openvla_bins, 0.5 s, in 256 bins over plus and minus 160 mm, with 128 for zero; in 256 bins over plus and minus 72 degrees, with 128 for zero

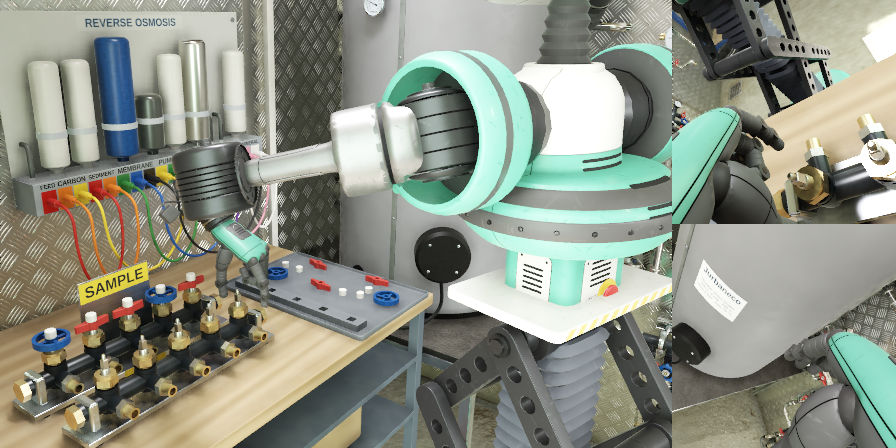R 447 -302 1241, -1 95 31, -13 -31 94, 96, tips 15 -12 123, 21 106 124, 4 106 125, -13 107 122, -28 104 102. L -168 131 1142, -2 95 32, -91 -15 39, 49, tips 15 -3 124, 15 -90 125, 6 -43 74, -10 -41 66, -22 -40 59. Base. Camera 597, 1 -95 -32

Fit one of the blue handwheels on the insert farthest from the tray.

128 128 128 128 128 128 255 128 128 128 128 128 128 128 128 128 128 128 128 128 128 128 207 106 175 129 100 119 129 128 128 128 128 128 128 128 128 128 128 128 128 128 128 128 128 128 128
